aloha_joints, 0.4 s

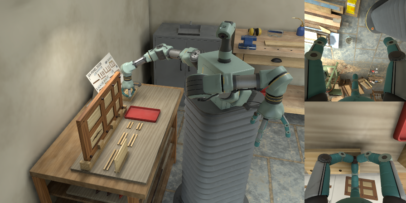R joints 53 76 -77 65 114 -77 -14, 385 -643 868, 0 1 -100, 91 41 0, 10, tips 0 -14 132, 12 6 132, -12 6 132. L joints 116 14 52 123 9 124 78, 131 487 1283, 0 0 -100, 0 -100 0, 142, tips 0 82 147, 71 -41 147, -71 -41 147. Torso joints 462. Base. Camera 846 1193 2012, -28 -80 -53, -94 35 -3
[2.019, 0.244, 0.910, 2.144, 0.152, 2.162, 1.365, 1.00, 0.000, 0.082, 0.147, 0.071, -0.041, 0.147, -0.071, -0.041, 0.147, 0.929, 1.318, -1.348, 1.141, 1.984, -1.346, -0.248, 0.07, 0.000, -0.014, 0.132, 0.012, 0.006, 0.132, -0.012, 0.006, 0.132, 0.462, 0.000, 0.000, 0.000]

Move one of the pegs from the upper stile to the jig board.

[2.019, 0.243, 0.910, 2.144, 0.152, 2.162, 1.365, 1.00, 0.000, 0.082, 0.147, 0.071, -0.041, 0.147, -0.071, -0.041, 0.147, 0.929, 1.318, -1.348, 1.140, 1.984, -1.345, -0.249, 0.16, 0.000, -0.021, 0.132, 0.019, 0.009, 0.132, -0.019, 0.009, 0.132, 0.462, 0.000, 0.000, 0.000]
